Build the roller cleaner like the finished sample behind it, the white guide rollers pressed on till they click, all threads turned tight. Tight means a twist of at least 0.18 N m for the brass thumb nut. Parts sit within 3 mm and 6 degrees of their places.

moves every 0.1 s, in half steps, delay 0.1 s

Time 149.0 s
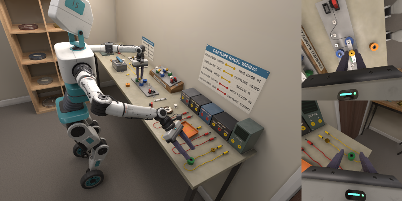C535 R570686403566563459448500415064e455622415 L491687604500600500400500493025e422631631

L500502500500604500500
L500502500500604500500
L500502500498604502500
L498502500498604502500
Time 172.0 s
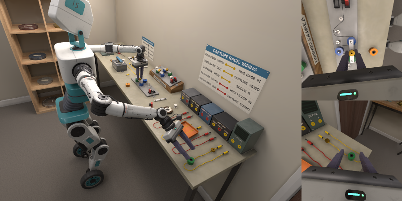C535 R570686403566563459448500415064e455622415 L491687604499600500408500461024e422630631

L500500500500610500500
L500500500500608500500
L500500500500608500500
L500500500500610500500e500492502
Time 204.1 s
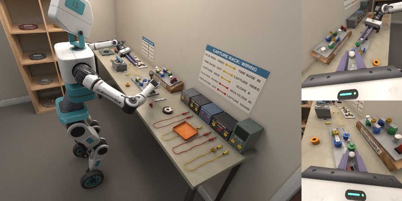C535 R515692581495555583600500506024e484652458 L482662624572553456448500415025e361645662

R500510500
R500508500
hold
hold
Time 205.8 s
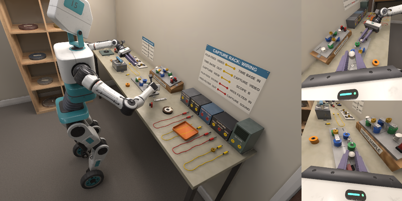C535 R515693582495551586600499506024e482655458 L482661624573553456448500415025e361645662

R501536494
R501526494
R501516496
R500504498
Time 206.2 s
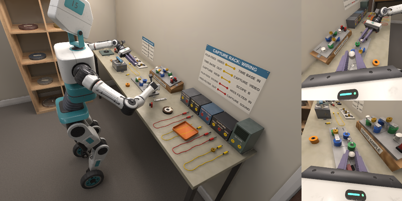C535 R515693582495553585600499506024e483654458 L482662624573553456448500415025e361645662

R500494498
R500492498
hold
hold
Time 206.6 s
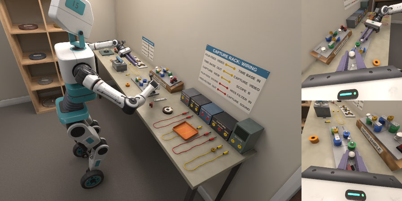C535 R515693581495556583600500506024e484653459 L483662625572553456448500415025e361645662

R500498500500500500500
hold
hold
hold
R500498498500500500510
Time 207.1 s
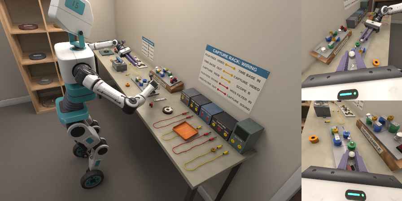C535 R515693581495556583600500506024e484653459 L482662624572553456448500415025e361645662

R500498498500500500508
hold
hold
hold
hold
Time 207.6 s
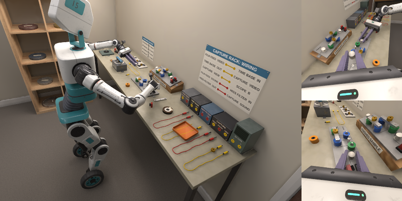C535 R515693581496556583600499506032e484653458 L482662624572553456448500415025e361645662

R500490500500500502511 L502508500
R503458495500504502500 L504526499500496500500
R508440489498512500500 L510550500500494500500
R517450477494524501500 L514568500500492498500
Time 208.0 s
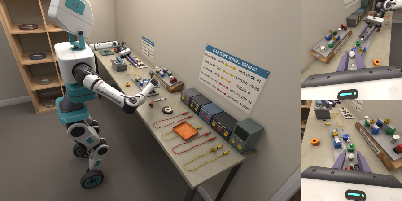C535 R516684579500557582600500499043e484649456 L484669624574553458451500413025e361647662

R523472468492534501500 L514578502500492498500
R525486464492538501500 L512576502500492500500
R523492464492538503500 L510566500
R523496464492538503500 L506548499502496500500
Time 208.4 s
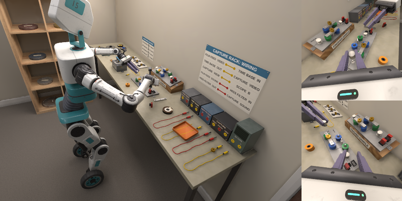C535 R521681573519561577597500475043e484643450 L486683625576553461454500411025e361653659

R524498462492538503500 L502530500
R524498462492538503500 L500512500
R524502460493538505500
R522506460493538505500
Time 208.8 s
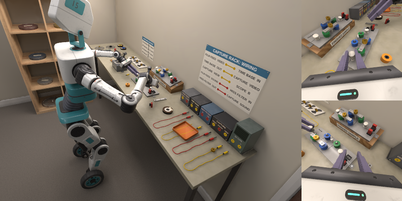C535 R526681564538566565586501449043e483642448 L487687625576553462455501411025e361655659

R522508460493538505500 L500500500
R522510460493538505500
R520514460495538505500
R520516460495538507500
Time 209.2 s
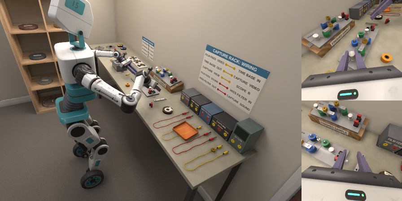C535 R531683555552570549568501427043e483643449 L487687625576553462455501411025e361655659

R518516461495536507500
R518514461495534505500
R515514465495532505500
R512512474497524505500
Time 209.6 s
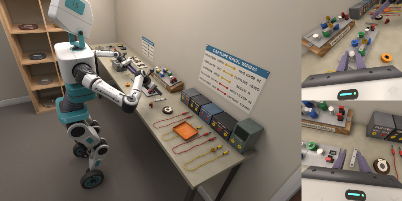C535 R534686547559574532547501412043e484645452 L487687625576553462455501411025e361655659

R508508485496516503500e506498509
Re505494505
R500500498
hold
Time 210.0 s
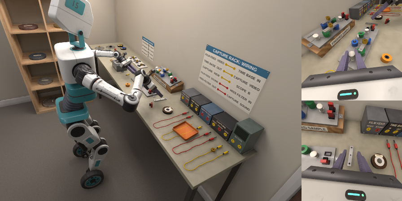C535 R535687545560575526540500408043e485644453 L487687625576553462455501411025e361655659

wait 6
L500502502
L502506502
L502508502498500502500
L500510502
